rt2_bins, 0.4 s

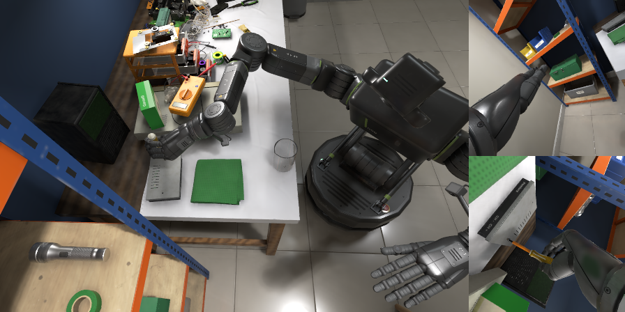R 763 -438 885, 36 -88 -31, 91 41 -11, 14, tips 15 31 124, 20 59 125, 4 60 124, -12 59 121, -27 58 110. L 558 227 878, 39 -14 -91, -85 31 -42, 30, tips 56 -104 75, 27 -144 97, 5 -154 101, -18 -145 98, -39 -121 88. Camera 847 73 1530, -30 -42 -86, -74 67 -7

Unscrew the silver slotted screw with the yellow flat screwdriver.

0 130 128 128 127 129 43 255 128 128 128 128 128 128 128 128 128 128 128 128 128 128 128 128 128 128 128 128 128 174 128 128 128 128 128 128 128 128 128 128 128 128 128 128 128
